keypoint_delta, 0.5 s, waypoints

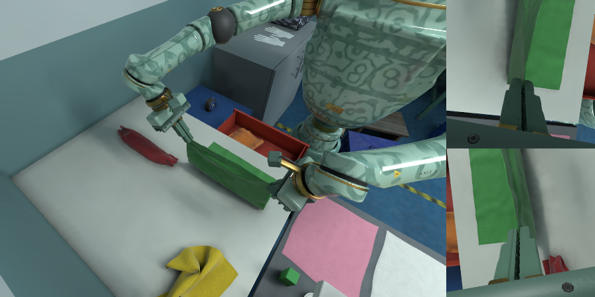R -89 463 392, 44 88 -18, -53 10 -84, 2. L 145 462 230, -27 90 33, 62 -10 78, 2. Base. Camera 1405, 3 79 61, 100 -4 0

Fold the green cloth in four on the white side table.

R500500500503499504498500497 L500500500503499503497500496 B500500500
